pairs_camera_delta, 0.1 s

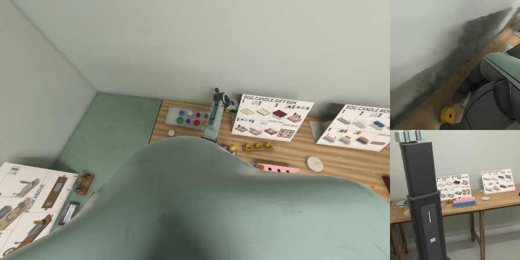R 259 -165 1025, -5 26 96, 99 -13 9, 22, tips 20 28 148, 20 85 149, 8 52 89, -14 48 79. Base. Camera 1684, 0 -44 -90

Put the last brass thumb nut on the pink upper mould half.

position x=+0 y=+4 z=+10 rotation rx=+0.0 ry=-0.5 rz=+0.2 grip=-4 thumb thumb_x=+0 thumb_y=+5 thumb_z=-1 index index_x=+0 index_y=-4 index_z=+0 middle middle_x=+0 middle_y=+0 middle_z=-2 ring ring_x=+0 ring_y=+0 ring_z=-2 | base forward=+0 left=+0 turn_left=+0.0
